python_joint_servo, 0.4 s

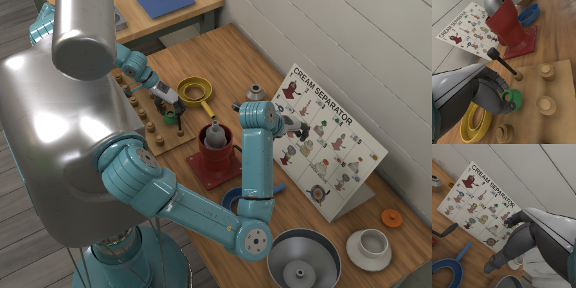R joints 45 36 -32 125 32 -103 45, 480 -207 290, 0 0 -100, 100 0 0, 96, tips 15 -12 123, 21 106 124, 4 106 125. L joints 19 65 -57 113 44 -28 5, 347 246 45, 2 -1 -100, -69 72 -2, 34, tips 15 -22 124, 21 -71 125, 4 -71 125. Torso joints 341. Base. Camera -68 -804 1333, 30 53 -80, 86 -51 -1
right.servo_j([0.783, 0.635, -0.563, 2.175, 0.564, -1.794, 0.787])
right.gripper.move(0.096)
right.move_thumb(0.015, -0.012, 0.123)
right.move_index(0.021, 0.106, 0.124)
right.move_middle(0.004, 0.106, 0.125)
left.servo_j([0.327, 1.140, -1.001, 1.977, 0.766, -0.480, 0.082])
left.gripper.move(0.034)
left.move_thumb(0.015, -0.022, 0.124)
left.move_index(0.021, -0.071, 0.125)
left.move_middle(0.004, -0.071, 0.125)
torso.move(0.341)
base.move(0.000, 0.000, 0.000)

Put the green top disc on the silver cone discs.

left.gripper.move(0.011)
left.move_thumb(0.016, -0.029, 0.125)
left.move_index(0.021, -0.064, 0.125)
left.move_middle(0.004, -0.067, 0.125)
